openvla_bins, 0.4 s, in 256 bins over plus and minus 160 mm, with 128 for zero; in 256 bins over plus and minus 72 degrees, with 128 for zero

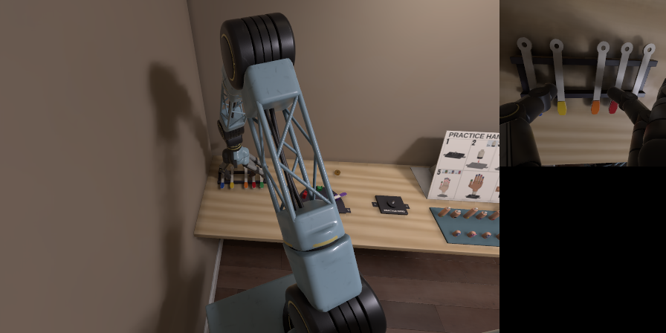R -46 40 1089, 9 68 73, 100 -7 -6, 80, tips 0 -53 176, 30 122 160, 0 51 178, -30 124 157. Camera 868, 0 -68 -74

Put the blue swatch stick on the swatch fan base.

122 121 120 128 128 128 134 128 128 128 128 128 128 128 128 128 128 128 128
